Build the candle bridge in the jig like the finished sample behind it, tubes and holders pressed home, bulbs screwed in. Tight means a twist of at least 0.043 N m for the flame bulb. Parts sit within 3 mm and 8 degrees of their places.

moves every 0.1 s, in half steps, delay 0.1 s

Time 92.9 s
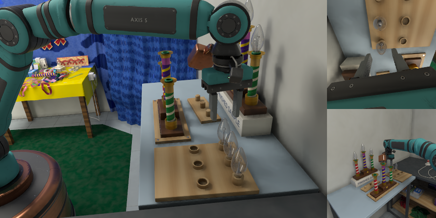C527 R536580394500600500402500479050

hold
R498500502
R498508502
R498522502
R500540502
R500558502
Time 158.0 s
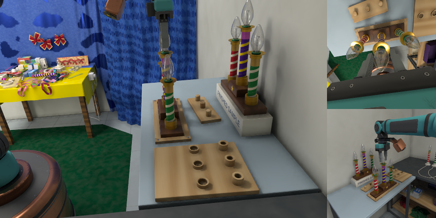C527 R499543445500600500511500401041

R498502502500486500500
R498502502498458500500
R498500502498424500500
R498500504500394500500
R498500502500376500500
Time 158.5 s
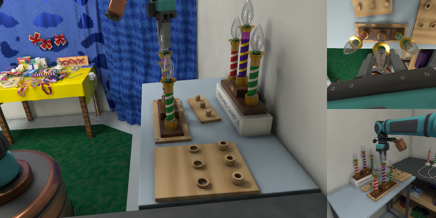C527 R499543445500600500537500407041

R498500502500368500500
R498500502500366500500
R498500504500366498500
R498502504500366498500
R496500502500366498500
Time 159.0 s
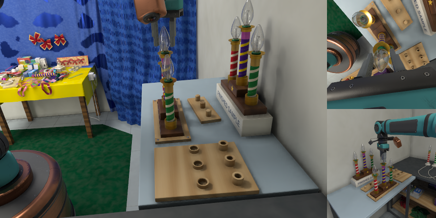C527 R499543445499600500597501477041

R498500502500366498500
R498500502500366498500
R498500502500366498500
R498500502500366500500
R498500502500364500500
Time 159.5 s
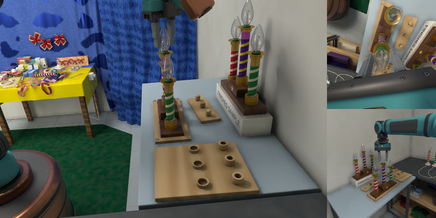C527 R499543445500600500574500568041

R498502502500364498500
R498502502500366498500
R498500502500366498500
R498500502500366500500
R498500502500366500500
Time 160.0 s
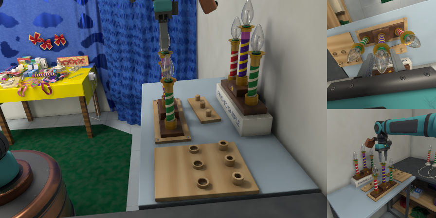C527 R499543445500600500485500599041

R498500502500366500500
R498500502500366500500
R498500502500364500500
R498500502502364500500
R498500502502366500500
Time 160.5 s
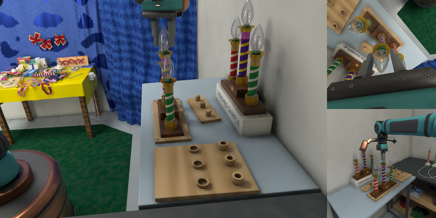C527 R499543445501600500409501542041

R498500502500366502500
R498500502500366500500
R498500504500366500500
R498500502500366500500
R498500502500366500500
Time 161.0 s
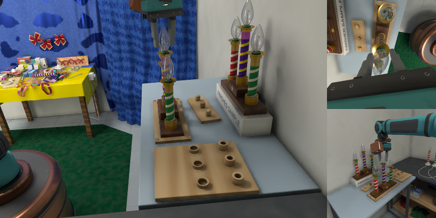C527 R499543445500600501414501448041

R498502502498376500500
R498502502498396500500
R498500504498428500500
R498500504500460502500
hold
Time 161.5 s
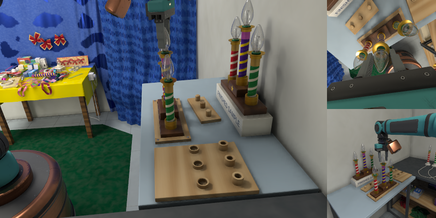C527 R499543445500600500474500403041

R498500502500496500500
R498500502500500500497
hold
hold
hold
hold
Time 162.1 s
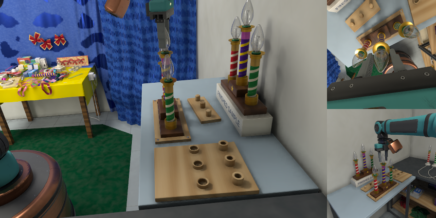C527 R499543445500600501478500403041

R498500502498500500497
hold
R498500502500500500497
hold
hold
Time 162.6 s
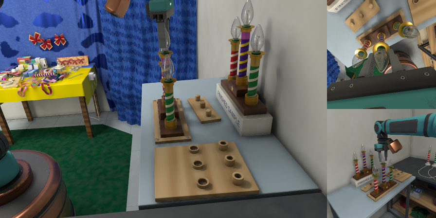C527 R499543445500600500478500403035

R498502502500510500500
R498504502498524500500
R498504502498554500500
R498504502500588500500
R498504502500616500500
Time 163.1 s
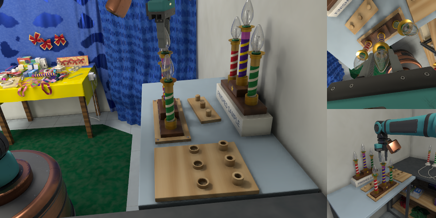C527 R499543445500600500466500406034

R498504502500632500500
R498504502500638500500
R498504500500640500500
R498504500500640500500
R498504500498638500500
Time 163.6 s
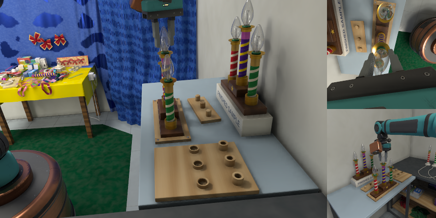C527 R499543445500600500405500469034

R496504502498638500500
R496504502498638500500
R498504502500638500500
R498504502500638498500
R498504502498640498500
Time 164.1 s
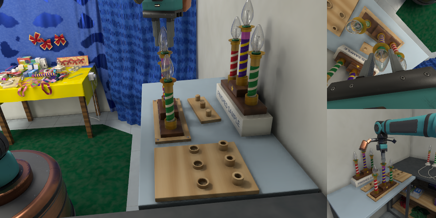C527 R499543445499600500422499563034

R498502502498640500500
R498502502498640500500
R498502502498638500500
R496502502498638500500
R496502502498636500500
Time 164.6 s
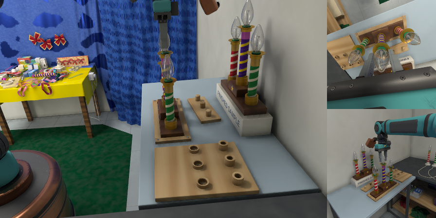C527 R499543445500600501512500599034

R498502502498638500500
R498502502498638500500
R498502502498638502500
R498502502498636502500
R498502502500636502500
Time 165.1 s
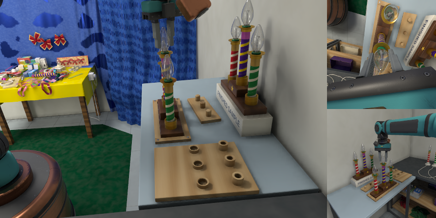C527 R499543445500600500590499543034

R496500502500638502500
R496500502500638502500
R498500502500638502500
R498500502500638502500
R498500502500638502500
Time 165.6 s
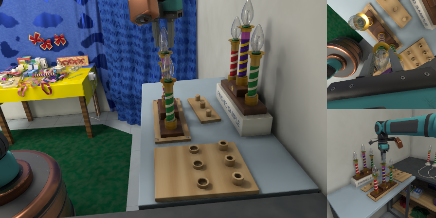C527 R499543445500600500585500448034

R498500502500626502500
R498500502500604500500
R498500502500572500500
R498500502500540500500
hold
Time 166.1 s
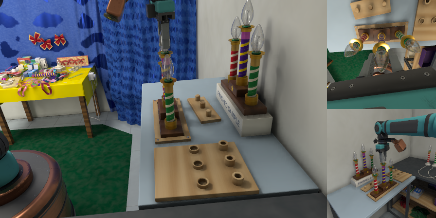C527 R499544445500600500517500402034

hold
hold
hold
R498500502498498500507
hold
hold
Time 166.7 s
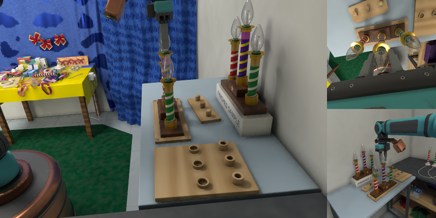C527 R499544445500600501510501401038

R498500502500500500500
R498500502500486500500
R498500502500458500500
R498500502500426500500
R498500502500404500500
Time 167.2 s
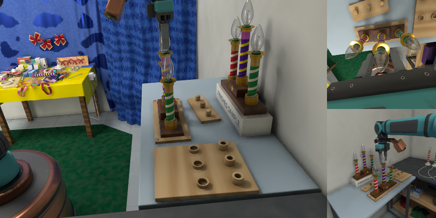C527 R499543445500600500519500402041

R498500502500392500500
R498500502500388500500
R498500504500394500500
R498500504500408498500
R498502504500432498500
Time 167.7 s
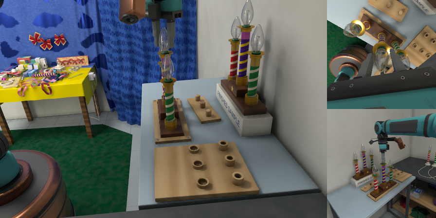C527 R499543445499600500580501441041

R498500502498462498500
R498500502498484500500
R498500502
R498500502500500500497
hold
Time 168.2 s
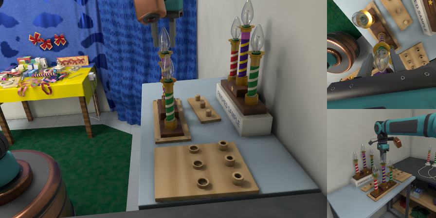C527 R499543445500600500595500468041

R498500502500500500497
hold
R498502502500500500497
hold
hold
hold
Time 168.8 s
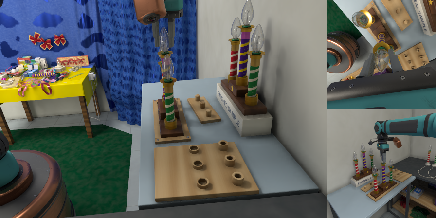C527 R499543445500600500595500467034

R498502502500508500500
R498502502500524500500
R498502502500554500500
R498502502500588500500
R498502502498606500500
R498502502498606500500
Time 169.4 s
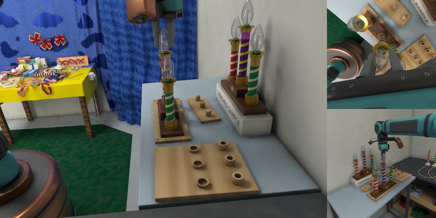C527 R499543445500600500583500444034

R498502502500594500500
R498502502500582500500
R498502502500570500500
R498502502500560500500
R498502502500544500500
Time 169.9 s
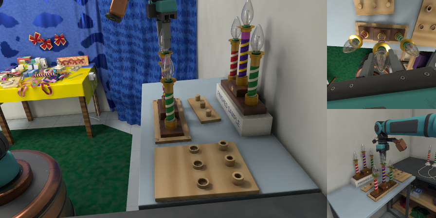C527 R499543445500600500530500405034

R498502502500526500500
hold
hold
hold
hold
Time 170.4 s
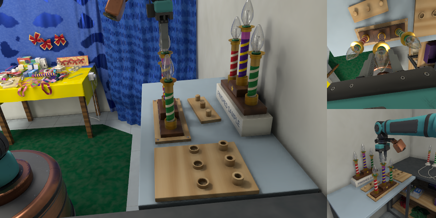C527 R499543445500600501511501401034

R498502502498500500516
hold
hold
hold
R498490502
R498472502
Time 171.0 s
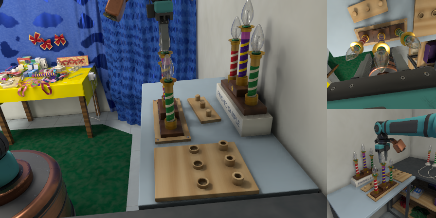C527 R499544445500600500511500401050

R498444502
R498414502
R494398501500500500520
R488398501
R476414502
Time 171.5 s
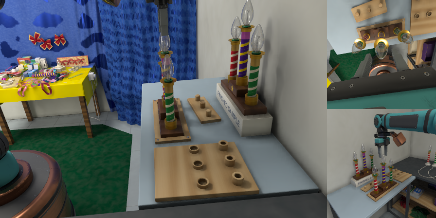C527 R499531445500600500511500401056

R476442502
hold
hold
hold
hold
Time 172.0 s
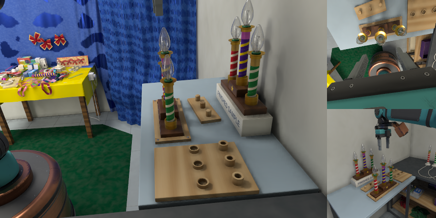C527 R496520445500600500511500401070

hold
hold
hold
hold
hold
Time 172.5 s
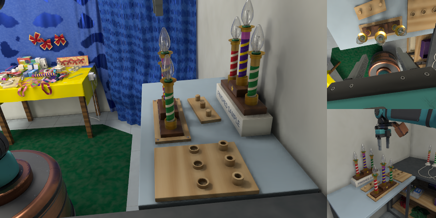C527 R496520445500600500511500401070

hold
hold
hold
hold
hold
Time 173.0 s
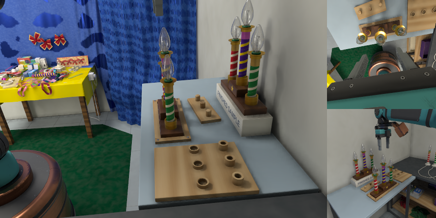C527 R496520445500600500511500401070

done
